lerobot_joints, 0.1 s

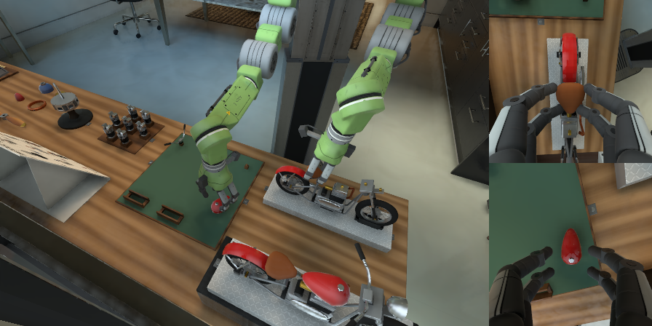R joints 22 20 43 25 145 107 74, 573 -400 64, 0 0 -100, 66 76 0, 52, tips 18 -34 147, 18 34 146, -18 34 146, -18 -34 147. L joints -31 31 44 22 50 -123 48, 545 -118 161, -10 -9 -99, -90 44 5, 38, tips 19 27 146, 18 -27 146, -18 -18 145, -18 18 145. Torso joints 783. Base. Camera 989 -327 689, -66 1 -75, -1 100 2
{"right_j1.pos": 22.2, "right_j2.pos": 20.2, "right_j3.pos": 43.4, "right_j4.pos": 25.1, "right_j5.pos": 145.5, "right_j6.pos": 107.4, "right_j7.pos": 74.5, "right_grip.pos": 42, "right_thumb_x.pos": 18.3, "right_thumb_y.pos": -34.1, "right_thumb_z.pos": 147.1, "right_index_x.pos": 18.4, "right_index_y.pos": 34.3, "right_index_z.pos": 146.4, "right_middle_x.pos": -18.4, "right_middle_y.pos": 34.4, "right_middle_z.pos": 146.2, "right_ring_x.pos": -18.4, "right_ring_y.pos": -34.5, "right_ring_z.pos": 146.7, "left_j1.pos": -30.8, "left_j2.pos": 31.5, "left_j3.pos": 43.9, "left_j4.pos": 21.7, "left_j5.pos": 50.1, "left_j6.pos": -122.7, "left_j7.pos": 48.2, "left_grip.pos": 30, "left_thumb_x.pos": 18.6, "left_thumb_y.pos": 26.6, "left_thumb_z.pos": 146.3, "left_index_x.pos": 18.4, "left_index_y.pos": -27.2, "left_index_z.pos": 146.2, "left_middle_x.pos": -18.4, "left_middle_y.pos": -17.9, "left_middle_z.pos": 144.9, "left_ring_x.pos": -18.4, "left_ring_y.pos": 17.9, "left_ring_z.pos": 144.9, "t1.pos": 782.6, "forward.pos": 0.0, "left.pos": 0.0, "turn_left.pos": 0.0}

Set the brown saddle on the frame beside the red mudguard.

{"right_j1.pos": 22.2, "right_j2.pos": 20.3, "right_j3.pos": 43.4, "right_j4.pos": 25.1, "right_j5.pos": 145.5, "right_j6.pos": 107.4, "right_j7.pos": 74.5, "right_grip.pos": 42, "right_thumb_x.pos": 18.3, "right_thumb_y.pos": -34.5, "right_thumb_z.pos": 147.3, "right_index_x.pos": 18.4, "right_index_y.pos": 34.0, "right_index_z.pos": 146.4, "right_middle_x.pos": -18.4, "right_middle_y.pos": 34.7, "right_middle_z.pos": 146.2, "right_ring_x.pos": -18.4, "right_ring_y.pos": -34.8, "right_ring_z.pos": 146.0, "left_j1.pos": -30.8, "left_j2.pos": 31.1, "left_j3.pos": 43.9, "left_j4.pos": 22.0, "left_j5.pos": 49.9, "left_j6.pos": -122.4, "left_j7.pos": 48.0, "left_grip.pos": 18, "left_thumb_x.pos": 18.6, "left_thumb_y.pos": 14.4, "left_thumb_z.pos": 143.1, "left_index_x.pos": 18.4, "left_index_y.pos": -10.2, "left_index_z.pos": 141.2, "left_middle_x.pos": -18.4, "left_middle_y.pos": -15.4, "left_middle_z.pos": 144.0, "left_ring_x.pos": -18.4, "left_ring_y.pos": 15.0, "left_ring_z.pos": 143.9, "t1.pos": 782.5, "forward.pos": -0.1, "left.pos": 0.1, "turn_left.pos": 0.0}
